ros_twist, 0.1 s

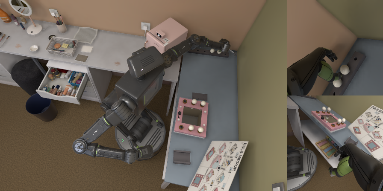R 236 -243 66, -18 20 -96, 65 76 3, 26, tips 15 18 124, 15 75 126, 6 43 74, -10 40 66, -21 39 59. L 257 868 90, -28 23 -93, 3 -97 -24, 49, tips 15 -15 124, 23 -79 125, 6 -79 125, -10 -40 66, -21 -39 60. Base. Camera 437 -542 1441, -29 40 -87, 81 59 0

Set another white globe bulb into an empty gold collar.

right_twist: {linear: {x: 0.000, y: 0.000, z: 0.000}, angular: {x: 0.00, y: 0.00, z: 0.00}}
right_gripper: {position: 0.026}
right_thumb: {thumb_x: 0.000, thumb_y: 0.000, thumb_z: 0.000}
right_index: {index_x: 0.000, index_y: 0.000, index_z: 0.000}
right_middle: {middle_x: 0.000, middle_y: 0.000, middle_z: 0.000}
right_ring: {ring_x: 0.000, ring_y: 0.000, ring_z: 0.000}
right_little: {little_x: 0.000, little_y: 0.000, little_z: 0.000}
left_twist: {linear: {x: 0.002, y: -0.014, z: -0.074}, angular: {x: 0.00, y: 0.00, z: 0.00}}
left_gripper: {position: 0.049}
left_thumb: {thumb_x: 0.000, thumb_y: 0.000, thumb_z: 0.000}
left_index: {index_x: 0.000, index_y: 0.000, index_z: 0.000}
left_middle: {middle_x: 0.000, middle_y: 0.000, middle_z: 0.000}
left_ring: {ring_x: 0.000, ring_y: 0.000, ring_z: 0.000}
left_little: {little_x: 0.000, little_y: 0.000, little_z: 0.000}
cmd_vel: {linear: {x: 0.000, y: 0.000}, angular: {z: 0.00}}
